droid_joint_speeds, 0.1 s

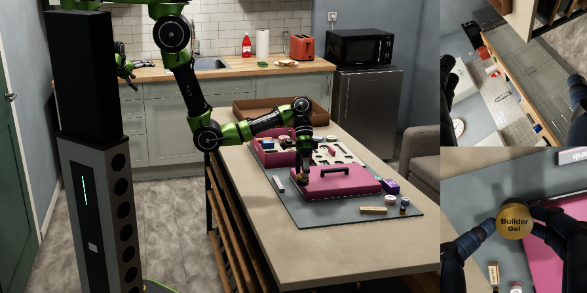R joints 52 10 101 -42 -107 -102, 293 -610 119, 0 -1 -100, 81 59 0, 36, tips 0 -27 145, 12 26 147, -12 26 146. L joints 26 -3 142 0 -109 -48, 499 350 315, 89 -10 -45, -36 45 -82, 126, tips 0 75 145, 12 -74 147, -12 -74 147. Torso joints 756. Base. Camera -1055 -1222 827, 75 54 -38, 58 -82 -2

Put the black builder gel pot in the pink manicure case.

[-0.56, 0.09, -0.02, 0.00, -0.08, -0.02, 0.83, 0.000, 0.000, 0.000, 0.000, 0.000, 0.000, 0.000, 0.000, 0.000, 0.00, 0.00, 0.00, 0.00, 0.00, 0.00, 0.00, 0.000, 0.000, 0.000, 0.000, 0.000, 0.000, 0.000, 0.000, 0.000, 0.000, 0.000, 0.000, 0.00]
